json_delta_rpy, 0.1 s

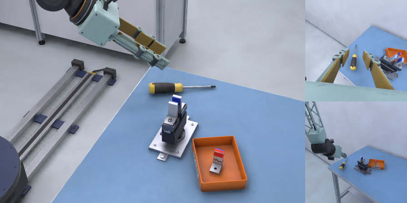R 841 147 141, 67 39 -64, 51 -86 0, 60. Camera 1257 -832 881, -31 69 -65, 92 40 -1

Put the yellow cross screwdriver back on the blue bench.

{"arm": {"position": {"x": 0.0, "y": -1.2, "z": 6.5}}}
